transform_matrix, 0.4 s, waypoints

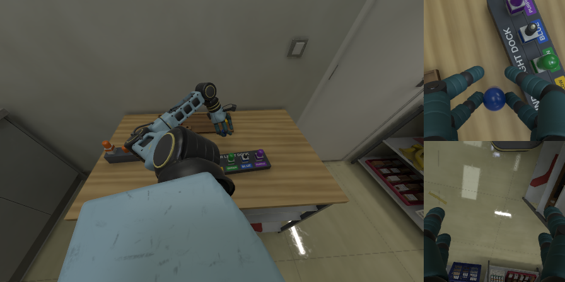R 411 -181 274, 0 0 -100, 0 100 0, 112, tips 19 -66 131, 19 66 131, -19 66 131, -19 -66 131. L 283 546 142, 40 -22 -89, -48 -87 -1, 23, tips 19 19 131, 19 -20 131, -19 -20 131, -19 20 131. Base. Head 74 47. Camera 73 78 618, 18 65 -73, 96 -27 0
right matrix: -1.000 0.000 -0.002 0.411 0.000 1.000 -0.002 -0.181 0.002 -0.002 -1.000 0.274; gripper: 0.112; thumb: 0.019 -0.066 0.131; index: 0.019 0.066 0.131; middle: -0.019 0.066 0.131; ring: -0.019 -0.066 0.131
left matrix: 0.776 -0.484 0.405 0.283 -0.432 -0.875 -0.218 0.546 0.460 -0.006 -0.888 0.142; gripper: 0.023; thumb: 0.019 0.019 0.131; index: 0.019 -0.020 0.131; middle: -0.019 -0.020 0.131; ring: -0.019 0.020 0.131
base: 0.000 0.000 0.000
head: 1.295 0.825

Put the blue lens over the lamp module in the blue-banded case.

right matrix: -1.000 0.000 -0.001 0.411 0.000 1.000 0.000 -0.181 0.001 0.000 -1.000 0.273
left matrix: 0.588 -0.746 0.313 0.341 -0.658 -0.666 -0.352 0.442 0.471 0.001 -0.882 0.133; thumb: 0.019 0.020 0.131; middle: -0.019 -0.013 0.129; ring: -0.019 0.013 0.129
head: 1.292 0.824
